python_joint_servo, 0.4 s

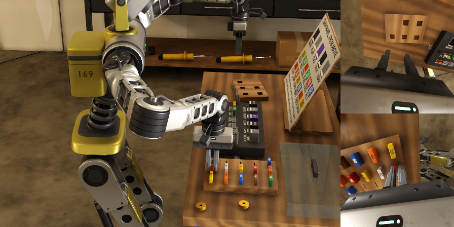R joints 106 77 -120 133 -98 77 -27, 308 -289 38, 0 0 -100, -99 13 0, 8. L joints 109 60 -101 94 -81 94 -154, 460 327 168, 0 0 -100, -13 -99 0, 39. Torso joints 428. Base. Camera 160 -1653 913, 2 89 -46, 100 -2 0
right.servo_j([1.845, 1.344, -2.097, 2.314, -1.702, 1.341, -0.468])
right.gripper.move(0.008)
left.servo_j([1.895, 1.042, -1.765, 1.638, -1.406, 1.646, -2.688])
left.gripper.move(0.039)
torso.move(0.428)
base.move(0.000, 0.000, 0.000)

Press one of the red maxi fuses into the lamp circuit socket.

right.servo_j([1.993, 1.340, -2.104, 2.333, -1.586, 1.420, -0.468])
right.gripper.move(0.000)
left.servo_j([1.897, 1.042, -1.765, 1.636, -1.404, 1.649, -2.689])
torso.move(0.427)
